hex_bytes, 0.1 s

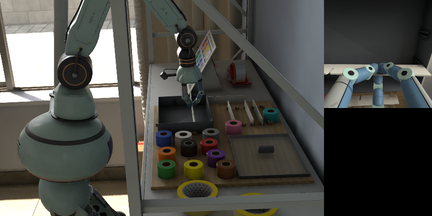R 73 670 1628, 4 100 3, 52 -5 85, 0, tips 0 -6 146, 6 3 146, -9 5 147. Base. Camera 736, -2 39 92, 100 5 0

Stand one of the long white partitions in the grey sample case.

8057F3841800800800EF3800800800800800800800800800800800800
